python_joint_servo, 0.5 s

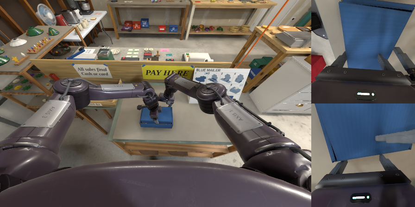R joints 73 -1 -117 27 -56 29 130, 588 -55 74, -9 26 -96, 4 97 26, 100. L joints 76 15 -107 79 -56 -5 59, 479 -13 109, 3 -21 -98, 100 -5 4, 91. Torso joints 874. Base. Head 0 55. Camera 127 0 774, 57 0 -82, 0 -100 0
right.servo_j([1.267, -0.014, -2.042, 0.478, -0.978, 0.508, 2.261])
right.gripper.move(0.100)
left.servo_j([1.334, 0.259, -1.869, 1.371, -0.974, -0.088, 1.036])
left.gripper.move(0.091)
torso.move(0.874)
base.move(0.000, 0.000, 0.000)
head.move(0.000, 0.961)

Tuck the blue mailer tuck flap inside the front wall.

right.servo_j([1.270, -0.004, -2.031, 0.496, -0.981, 0.494, 2.262])
left.servo_j([1.344, 0.337, -1.914, 1.597, -0.878, -0.323, 1.107])
left.gripper.move(0.086)
